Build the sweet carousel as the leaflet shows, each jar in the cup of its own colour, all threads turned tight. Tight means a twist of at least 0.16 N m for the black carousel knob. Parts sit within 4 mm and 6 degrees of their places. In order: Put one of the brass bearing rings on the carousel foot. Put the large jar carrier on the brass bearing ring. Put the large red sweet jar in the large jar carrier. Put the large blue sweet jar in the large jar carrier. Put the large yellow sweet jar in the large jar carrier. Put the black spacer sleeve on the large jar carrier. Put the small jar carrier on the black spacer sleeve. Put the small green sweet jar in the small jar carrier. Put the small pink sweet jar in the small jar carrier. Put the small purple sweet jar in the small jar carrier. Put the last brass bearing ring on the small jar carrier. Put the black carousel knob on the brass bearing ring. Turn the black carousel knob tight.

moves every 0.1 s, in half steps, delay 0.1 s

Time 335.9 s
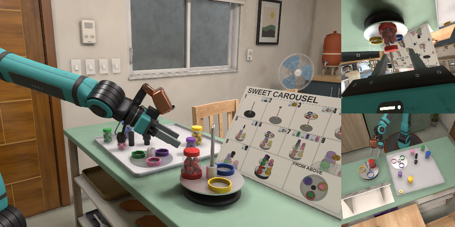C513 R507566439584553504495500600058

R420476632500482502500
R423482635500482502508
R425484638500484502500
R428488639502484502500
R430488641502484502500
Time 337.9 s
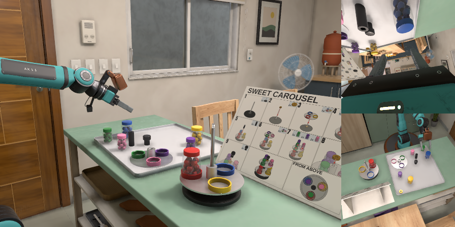C513 R457567543573558537454501589066

R488526526
R493518512
hold
hold
hold
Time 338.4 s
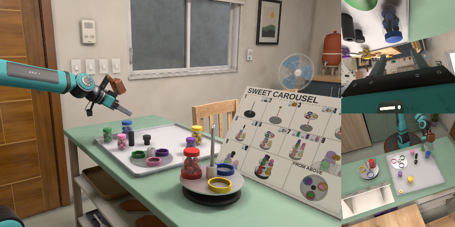C513 R455572549571557541450500586066

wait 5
R499498497
hold
hold
hold
hold
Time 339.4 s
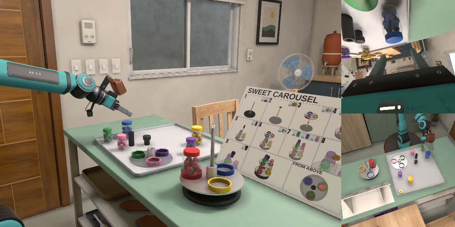C513 R455572549570558541449500586066

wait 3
R497512498
R497526498
R498540496
R499546497498498499500
R498542499
R498534499
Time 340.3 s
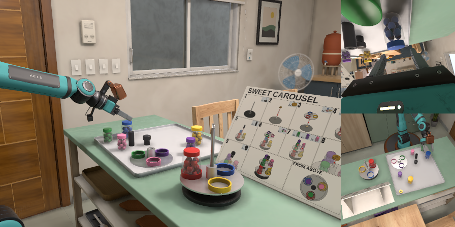C513 R455578549570558542449500586066

R498522499500500500500
R497514498
R498506499
hold
hold
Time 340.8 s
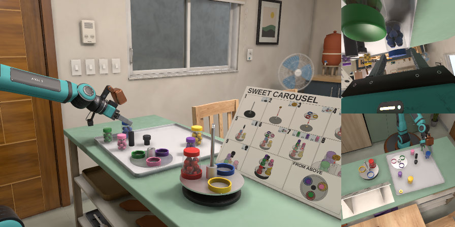C513 R455583549570558541449500586066

R498498499500500500460
R498498499500500500460
R498498499500500500460
R498498499500500500490
R498498499500500500490
R498498499500500500490
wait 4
R499482497500502500500
R501464494500504500500
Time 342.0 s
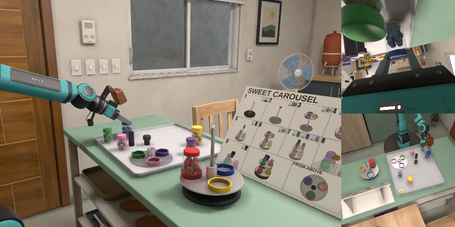C513 R455583549570558542449500586045

R512432484500508500500
R525408466500512500500
R544396442500518500500
R562400420500522500500
R576414402501524498500
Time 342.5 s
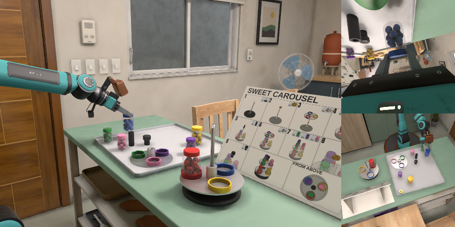C513 R459571545572558538454500589045

R586432391499524497500
R592448383499524497500
R593462378498524499500
R596470376498524499500
R596480375500524500500
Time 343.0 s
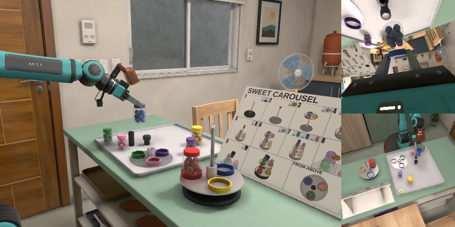C513 R475558525577558527467500595045

R598486374501524498500
R598492374501524498500
R598496372499524498500
R597500372498524498500
R597504372498524500500
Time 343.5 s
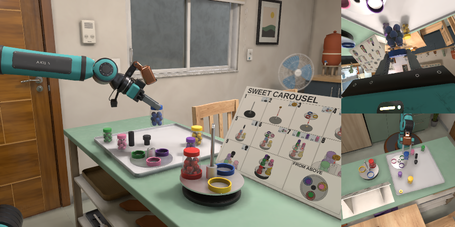C513 R493555502580558515482499598045

R599508374498524500500
R598510373498524500500
R596512373498524498500
R596514374500524498500
R594518375500524498500
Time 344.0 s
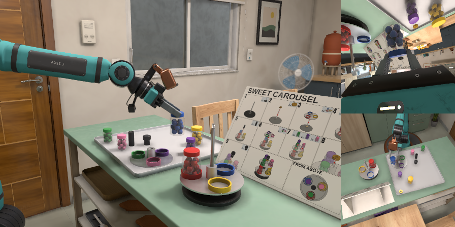C513 R512557478581558503497500600045

R594518374500526498500
R595522375498526500500
R593522378498526500500
R588522383498526500500
R576520398500524498500
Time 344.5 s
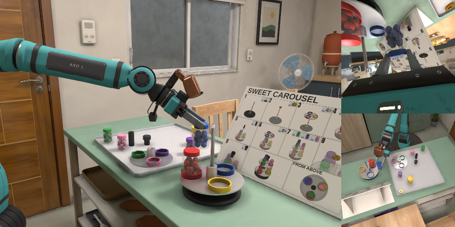C513 R531561454581558490513500599045

R563516413500522498500
R545512436500518498500
R529508457498516498500
R515502476
R505500488
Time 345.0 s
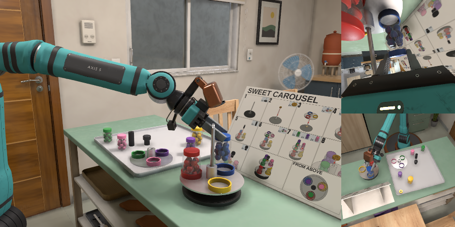C513 R543564438579558479526500597045

R501498496500504500500
hold
hold
hold
hold
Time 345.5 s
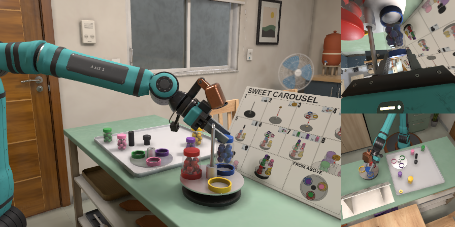C513 R544565437578558476529500596045

hold
hold
R497496503
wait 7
R498504501
R498512501
R498518501
